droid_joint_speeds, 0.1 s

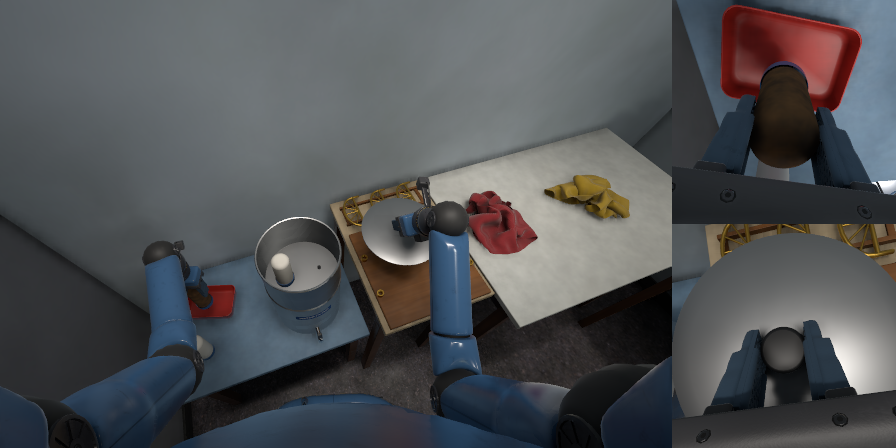R joints 4 5 112 11 -83 163, 569 -207 355, 55 15 -82, 27 -96 0, 33. L joints 25 17 66 0 -82 155, 488 403 150, 0 0 -100, -1 -100 0, 47. Torso joints 706. Base. Camera 102 -3 1040, 57 -3 -82, -5 -100 0

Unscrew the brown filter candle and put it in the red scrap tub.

[0.00, 0.00, 0.00, 0.00, 0.00, 0.00, 0.76, -0.03, 0.05, -0.18, 0.00, 0.13, 0.03, 0.61, -0.001, 0.000, 0.000, 0.00]
